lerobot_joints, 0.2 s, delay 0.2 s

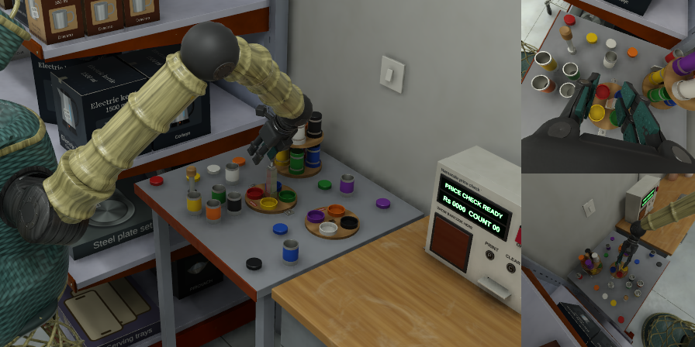R joints 151 29 7 108 12 -43 -99, 718 -230 170, 9 59 -80, 99 -15 0, 38. Torso joints 565. Base. Camera -627 -1546 1223, 61 60 -51, 70 -71 1
{"j1.pos": 150.7, "j2.pos": 28.6, "j3.pos": 6.8, "j4.pos": 107.6, "j5.pos": 12.2, "j6.pos": -43.3, "j7.pos": -99.0, "grip.pos": 34, "t1.pos": 565.1, "forward.pos": 0.0, "left.pos": 0.0, "turn_left.pos": 0.0}

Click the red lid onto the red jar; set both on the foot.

{"j1.pos": 154.2, "j2.pos": 15.6, "j3.pos": 9.5, "j4.pos": 115.2, "j5.pos": 13.1, "j6.pos": -36.7, "j7.pos": -90.6, "grip.pos": 40, "t1.pos": 565.1, "forward.pos": 0.1, "left.pos": 0.0, "turn_left.pos": 0.0}
